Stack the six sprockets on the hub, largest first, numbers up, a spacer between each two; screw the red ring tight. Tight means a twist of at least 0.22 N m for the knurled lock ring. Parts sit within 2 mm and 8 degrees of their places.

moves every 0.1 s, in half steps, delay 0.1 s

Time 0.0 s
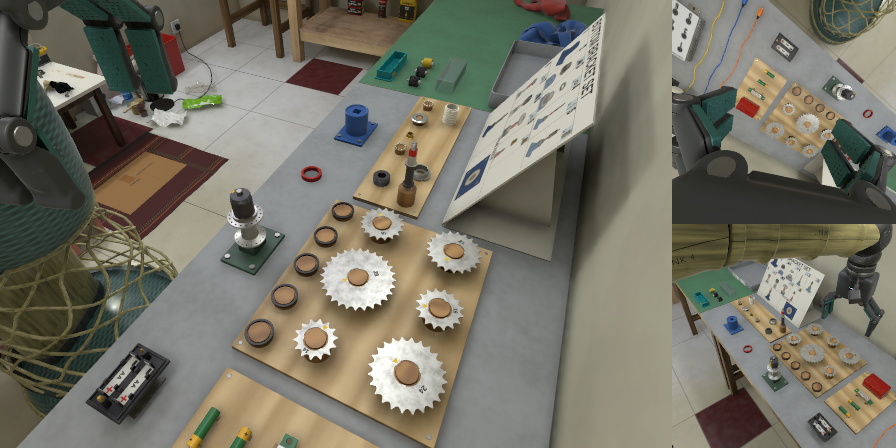C547 R460537304501600499513501599112e352463355

hold
R504508505500498500500
R513520514502494501500
R526542527502488501500
R542566540502480501500
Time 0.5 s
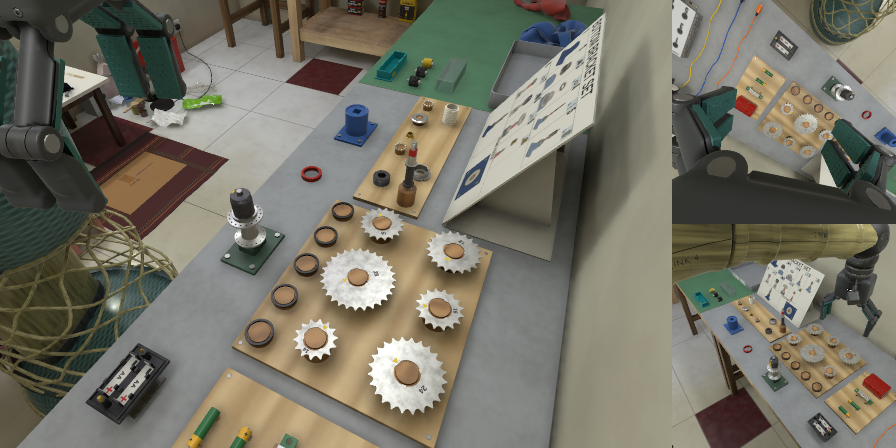C547 R462540306500600500509500600112e353464355

R551580549500472500500
R555588554500466500500
R556590557500462500500
R558592557501460498500
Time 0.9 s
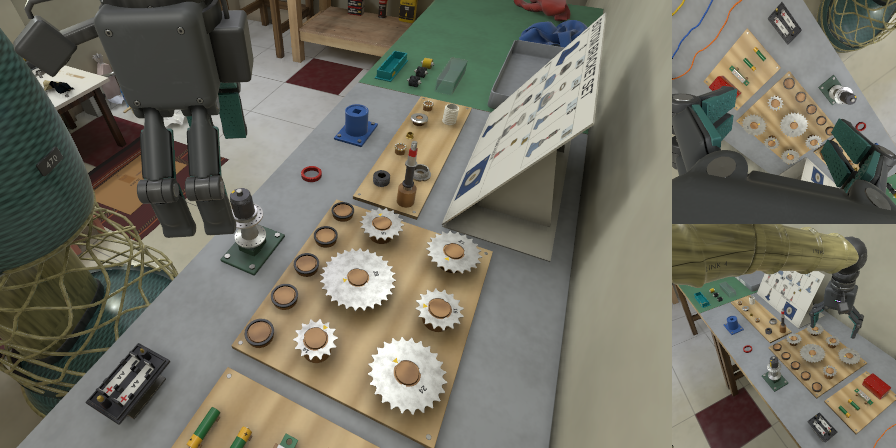C547 R475560318499600500483500599112e365468352

R558590557501458498500e560524489
R556590557501456498500e562528490
R558592557501456498500
R559592556501456498500
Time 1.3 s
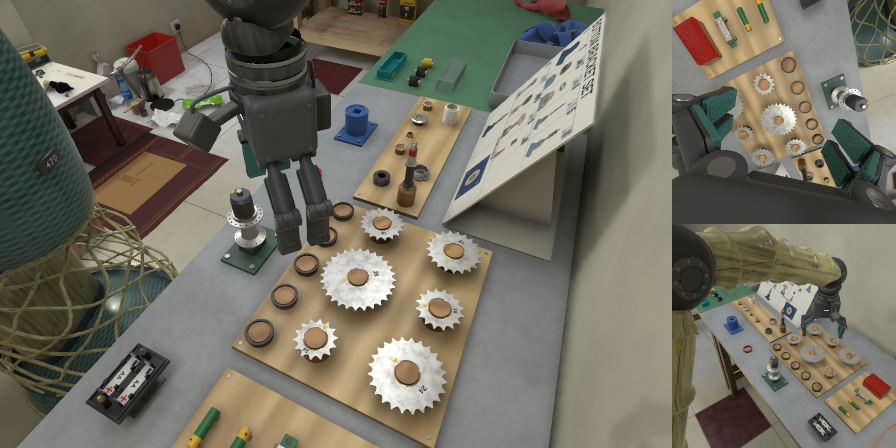C547 R487580330499600500453500588112e380474349

R559590556502456496500
R558590557502458496500
R556592557501460498500
R555592554501464498500
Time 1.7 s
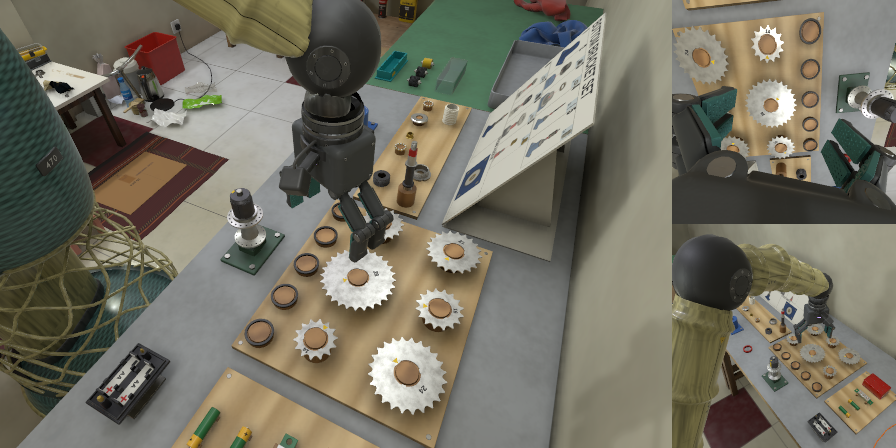C547 R498597341499600500430499572112e391481347

R550582547501470498500
R538566536499478497500
R526550527499484497500
R518538518501490498500
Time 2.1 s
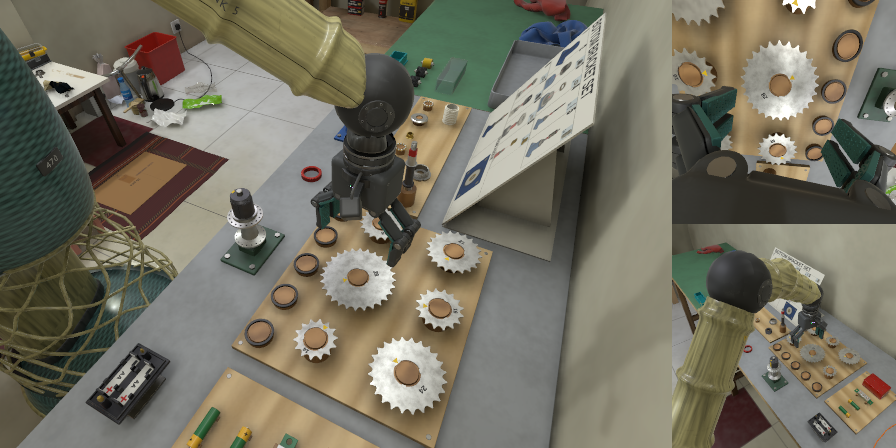C547 R508614350499600500417499556112e405492347

R512528511501494498500e516516504
R504520505501496498500e511510506
R501514503
R500508500
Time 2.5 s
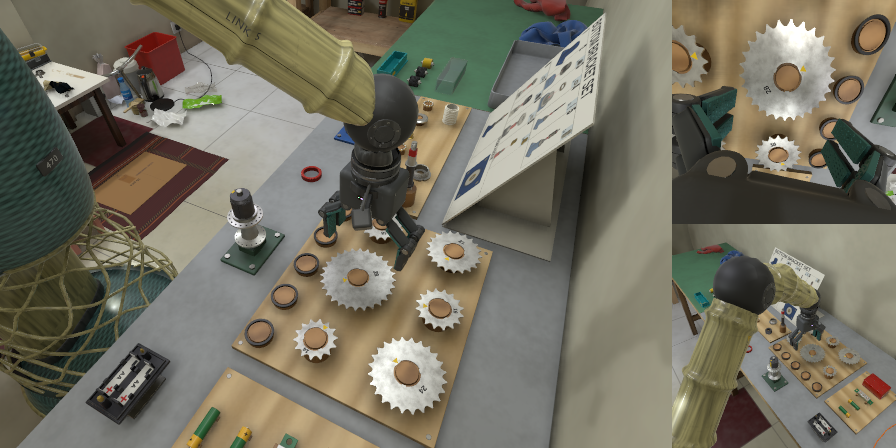C547 R510620352499600500415500552112e410496348

R500506500
hold
hold
R500498500
hold
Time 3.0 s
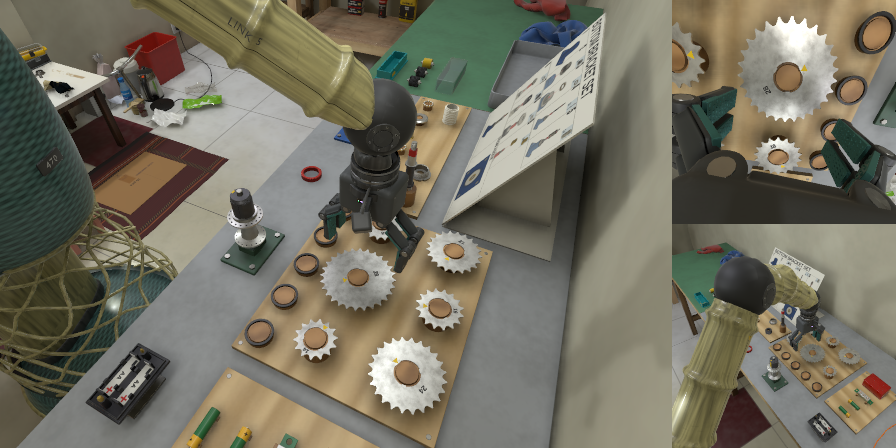C547 R510621352500600500415500552112e410497348

hold
R500502500
R504514497
R505526496
R505534494500498500500
R505534491
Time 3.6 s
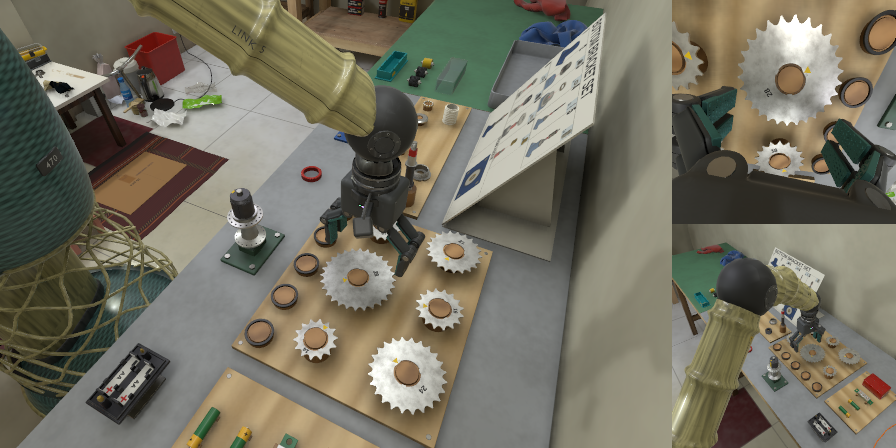C547 R511624351500600500415500552112e412498347

R501524489
R497512489
hold
R498500499500500500485
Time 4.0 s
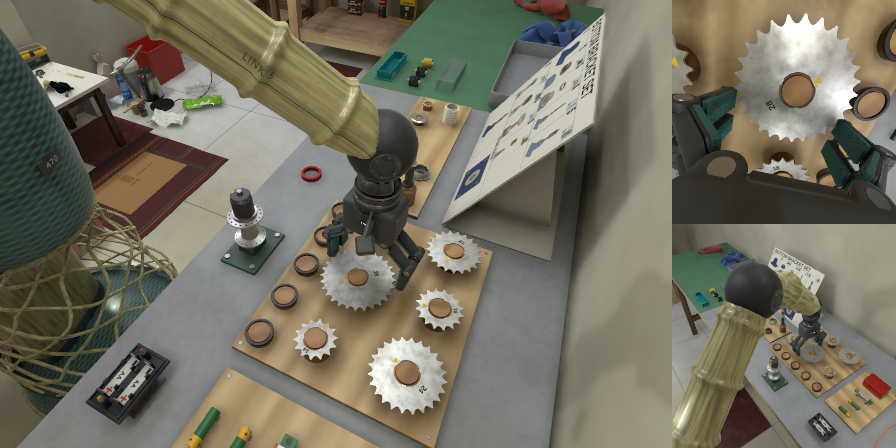C547 R511629349500600500414500551112e414501346

hold
hold
hold
R498498499
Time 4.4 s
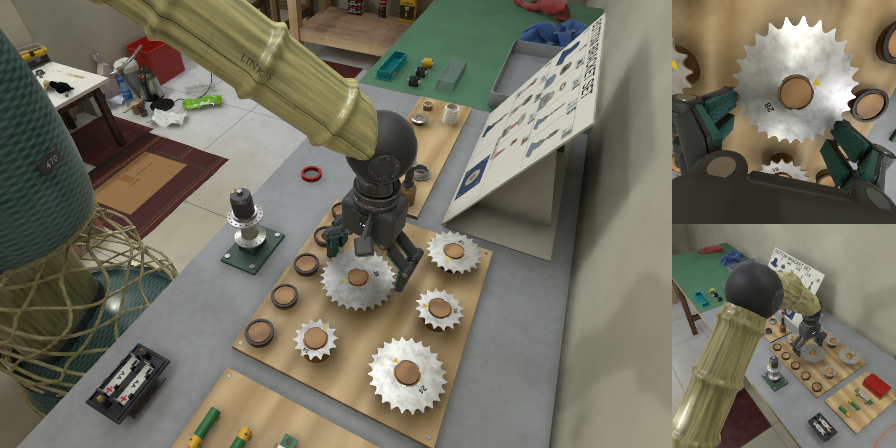C547 R511629349500600500414500551110e414501346

R497484501500502500500
R495466502500506500500
R479438509500514500500
R460420520498524499500
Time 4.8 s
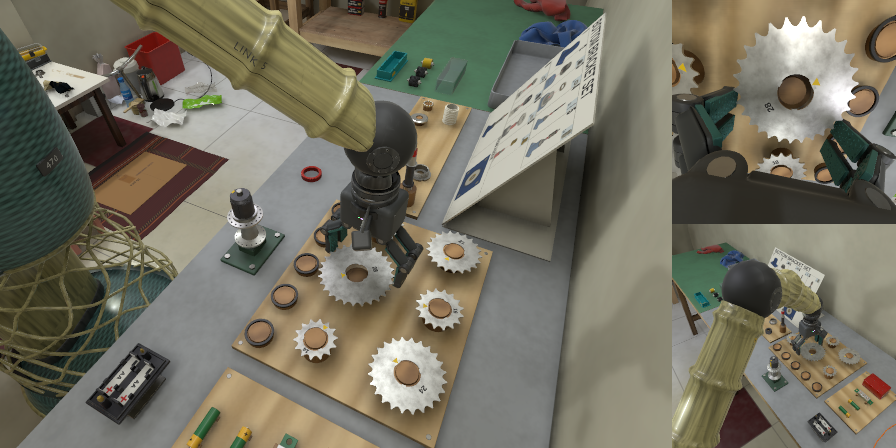C547 R509623350500600501417500556110e410496347

R436416527497532501500
R419424534499540502500
R410434538501542503500e412438564
R407440539501542503500e412444569
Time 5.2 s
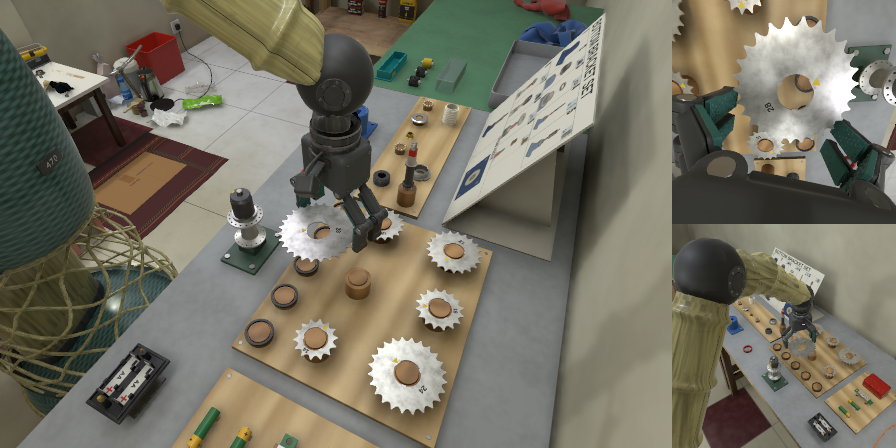C547 R493606357501600500436500577110e392482358

R407444539498542504500e410450564
R410452538498538504500e413460558
R424474533501528503500e433472537
R442494524501520503500e456478502
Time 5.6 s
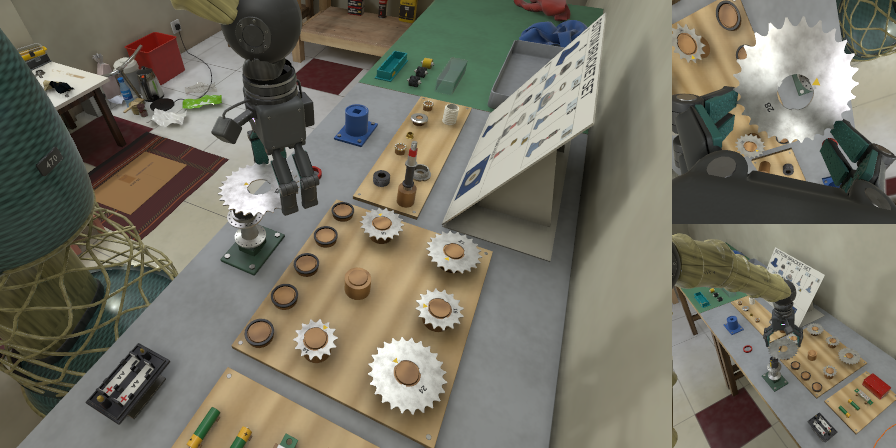C547 R476597364501600500458501591110e378474369

R463514514501514503500e482490491
R480524508501510503500
R493522505
R498516504500502500500
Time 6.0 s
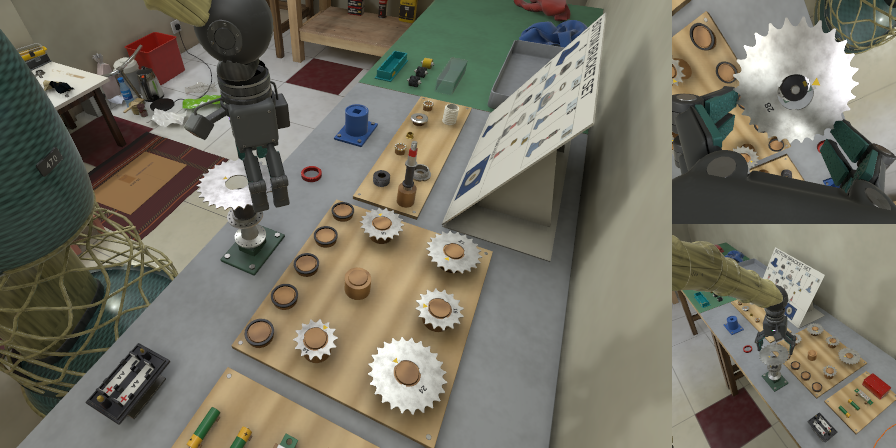C547 R469600367500600500467500594110e372472370

R498512499
R500508500
hold
hold
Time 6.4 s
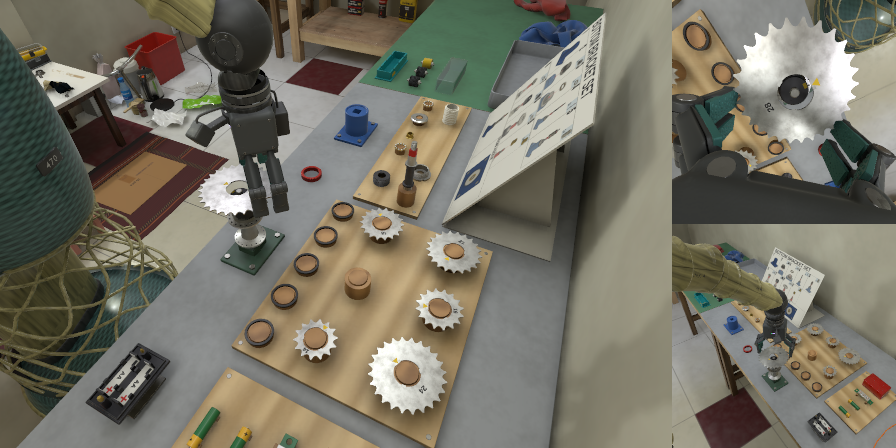C547 R469603367500600500467500594110e373472370

hold
hold
R500500500
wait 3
R500500500
R500504500
